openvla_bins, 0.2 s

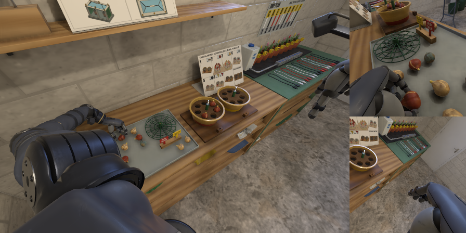R 363 -38 355, 0 68 73, 68 -54 50, 96, tips 15 -12 123, 21 106 124, 4 106 125, -13 107 122, -28 104 102. L -306 116 805, 19 89 42, -89 33 -31, 19, tips 15 -22 124, 15 -69 125, 6 -44 73, -10 -41 65, -21 -40 59. Base. Head 43 47. Camera 697, 0 -68 -74

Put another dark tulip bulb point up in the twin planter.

128 128 128 128 128 128 255 128 128 128 128 128 128 128 128 128 128 128 128 128 128 128 130 119 119 128 128 129 10 128 125 128 128 130 128 128 128 127 128 128 127 128 128 127 128 128 128 128 128
